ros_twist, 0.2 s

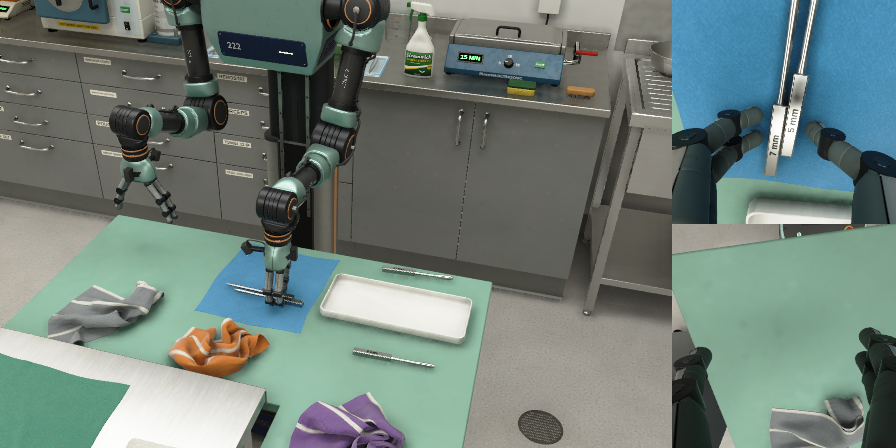R 399 -204 958, 0 0 -100, 0 100 0, 126, tips 0 -75 146, 12 74 147, -12 74 147. L 477 187 869, 0 -1 -100, -99 -13 0, 37, tips 0 28 145, 12 -26 147, -12 -26 146. Base. Camera 1621 732 1884, -79 -28 -55, -35 94 1

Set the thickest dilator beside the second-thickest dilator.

right_twist: {linear: {x: 0.000, y: 0.000, z: 0.000}, angular: {x: 0.00, y: 0.00, z: 0.00}}
right_gripper: {position: 0.126}
right_thumb: {thumb_x: 0.000, thumb_y: 0.000, thumb_z: 0.000}
right_index: {index_x: 0.000, index_y: 0.000, index_z: 0.000}
right_middle: {middle_x: 0.000, middle_y: 0.000, middle_z: 0.000}
left_twist: {linear: {x: 0.000, y: 0.000, z: 0.000}, angular: {x: 0.00, y: 0.00, z: 0.00}}
left_gripper: {position: 0.036}
left_thumb: {thumb_x: 0.000, thumb_y: -0.007, thumb_z: 0.000}
left_index: {index_x: 0.000, index_y: 0.005, index_z: 0.000}
left_middle: {middle_x: 0.000, middle_y: 0.000, middle_z: 0.000}
cmd_vel: {linear: {x: 0.000, y: 0.000}, angular: {z: 0.00}}
